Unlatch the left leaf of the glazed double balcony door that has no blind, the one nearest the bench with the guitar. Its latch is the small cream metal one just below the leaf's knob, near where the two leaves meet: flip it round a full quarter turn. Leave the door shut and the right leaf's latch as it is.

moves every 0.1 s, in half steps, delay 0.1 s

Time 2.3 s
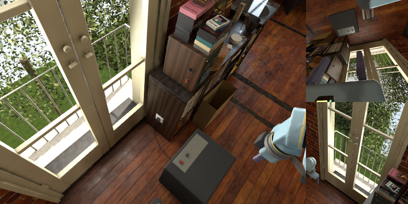C557 R588637291500600500432500427072e595603212

hold
B505500500
B518500500
B533500500
B544500500
B548500500
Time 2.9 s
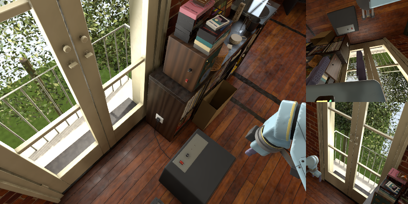C557 R579637299500600500432500427072e586603220

B542500500
B528500500
B511500500
hold
hold
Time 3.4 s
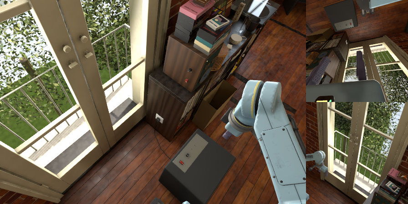C557 R569637308500600500432500426072e576603229

hold
hold
hold
R485504506499504506500
R468506514498508511500
R451510524500512517500
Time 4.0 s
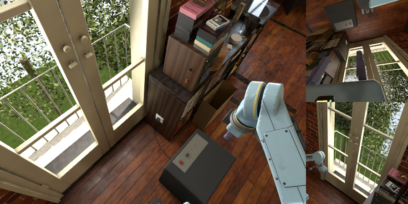C557 R567637309497600500431498428072e575603230

R435512530499516523500
R425516536499518526500
R415518540499522528500
R414518541498522531500
R414516541499522533500
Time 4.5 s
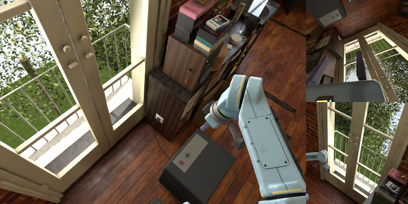C557 R548641318475597501422481440072e567602238

R412516542499522533500
R412514542499522533500
R413514544499522533500
R413514544498524531500
R413514544498522531500
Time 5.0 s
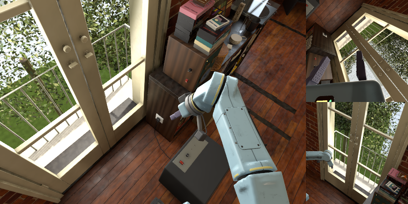C557 R524645330449586507421457457072e558603245

R413514544501522532460
R416514545501522532460
R416512545498522531460
R416512547498522531469
R416512547499524533500
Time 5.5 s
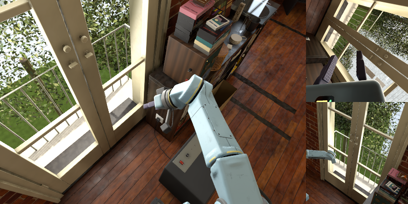C557 R502649342430568519429435472037e549605253

R417512546499524533500
R417512546500522530500
R417512546500522530500e449518528
R418510548499522533500
R420510549499522533500
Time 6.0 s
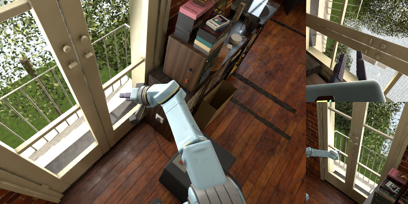C557 R479652355418546534447416486026e536609261

R422510550498522531500
R420508549498524531500
R421506551501524532500
R422506553499522533500
R423506554498522531500
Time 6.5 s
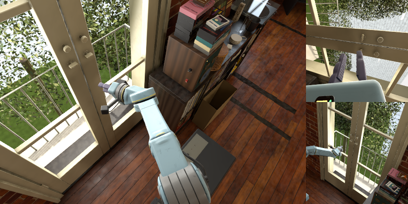C557 R458654369417523551471404496026e521618270

R430506549499522528500
R438504543500520527500
R450500540501516522500
R461500534500512517500
R469498525501510514500
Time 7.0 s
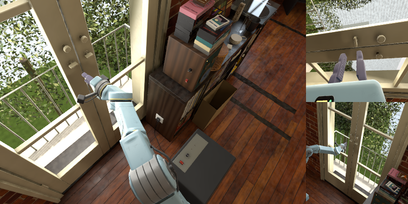C557 R441656382424505564494400500026e507630276

R480498517500508510500
R492498509
hold
hold
hold
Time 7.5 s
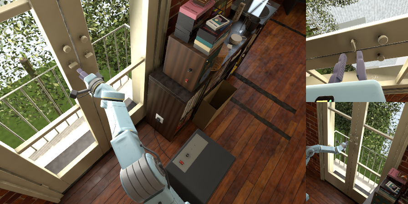C557 R438656385426500568500400500026e504633277

hold
R495504516
R488510534
R477510539
R469504533
R469500528
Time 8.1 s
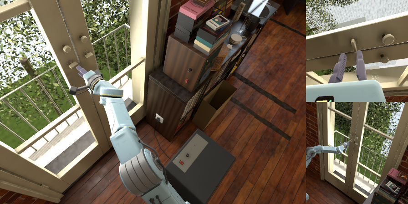C557 R434657391426500568500400500026e502639284

R473502525
R480504517
R486504511500500500474
R493506508
R498504501
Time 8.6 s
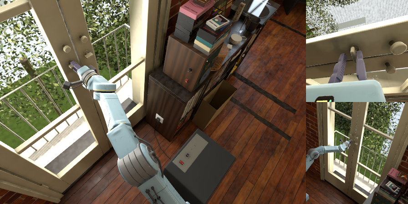C557 R428658396426500568500400500022e500645289

R500504500
hold
hold
hold
hold
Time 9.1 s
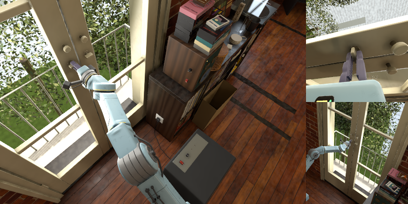C557 R428658396426500568500400500010e500645289

R500504500512500489500
R499504498523500478500
R499504498537500465500
R499506498545500457500
R499506498555500450500
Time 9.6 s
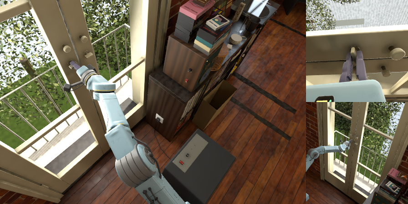C557 R428658396426500567482404480010e497647287

R499508498562500442500
R499508498563500441500
R497508500563500441500
R498510501561502445500
R498510501556502448500
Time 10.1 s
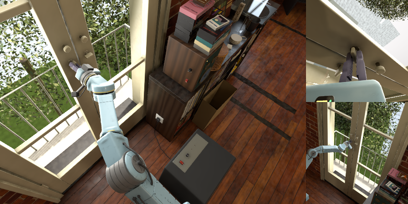C557 R428658395426501567442449436010e490653283

R500510503547500456500
R500508503538500464500
R501508502525500474500
R502508503519500481500
R502508503512502489500
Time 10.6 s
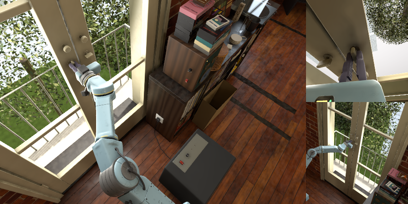C557 R427658395426500567433495426010e486657282

R502508503507502492500
hold
hold
R500506500500500497522
R496506498
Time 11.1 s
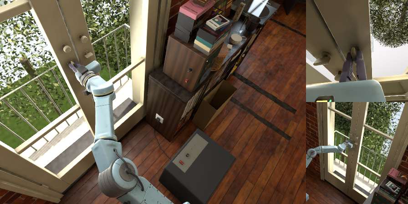C557 R427658395426500567433501426010e486658281

R495506496
R497500492
R508498487e491496482
R521498477
R538500464
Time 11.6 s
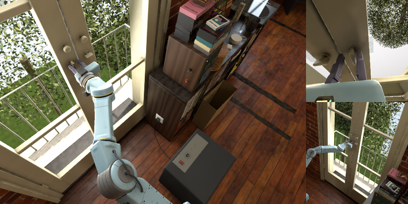C557 R428659393426501567433502426032e484656278

R553500454500500500540
R561498445
R563500441
R558500447
R546500458
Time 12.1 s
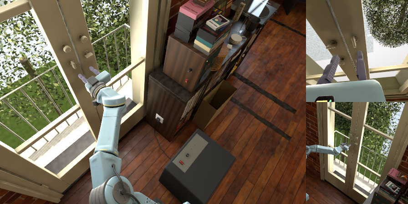C557 R443659379426501568432502426059e484646262

R531500475
R517500485
R506500495
hold
hold
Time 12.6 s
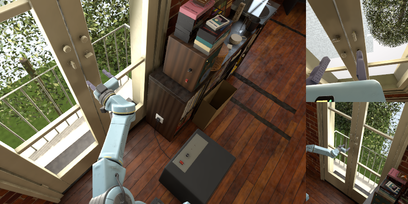C557 R449659374426501567433502426072e485643259

R500500500
hold
hold
hold
hold
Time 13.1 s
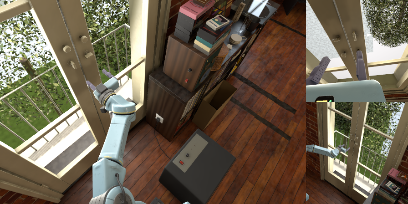C557 R449659374426501567433502426072e485643259

hold
hold
hold
hold
hold
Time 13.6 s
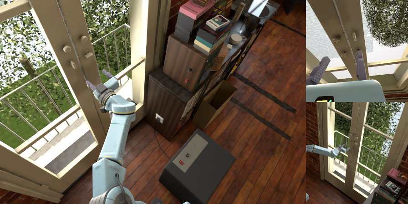C557 R449659374426501567433502426072e485643259

done
